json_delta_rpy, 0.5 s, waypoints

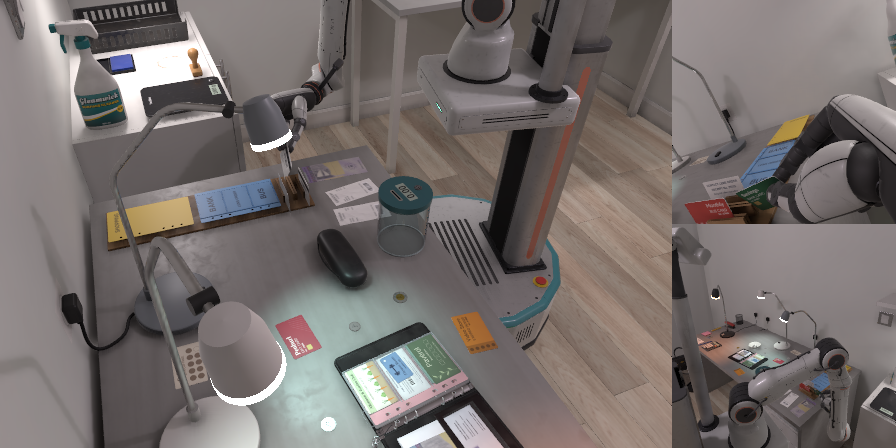R 565 99 64, 8 91 -40, 96 4 28, 0, tips 22 58 177, 23 78 177, 9 62 96, -14 59 85, -30 57 77. Base. Camera 618 1254 809, -11 -74 -66, -99 16 -1

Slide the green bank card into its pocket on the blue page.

{"arm": {"position": {"x": -11.5, "y": 12.1, "z": 27.6}, "rotation": {"roll": 0.2, "pitch": 0.0, "yaw": 0.1}, "thumb": {"thumb_x": 0.1, "thumb_y": 1.9, "thumb_z": -0.9}, "index": {"index_x": 0.1, "index_y": -0.9, "index_z": 0.2}, "middle": {"middle_x": 0.0, "middle_y": 0.1, "middle_z": 2.8}, "ring": {"ring_x": 0.0, "ring_y": -0.4, "ring_z": 2.1}, "little": {"little_x": -0.1, "little_y": -0.8, "little_z": 1.5}}, "base": {"forward": -0.1, "left": 0.0, "turn_left": 0.0}}
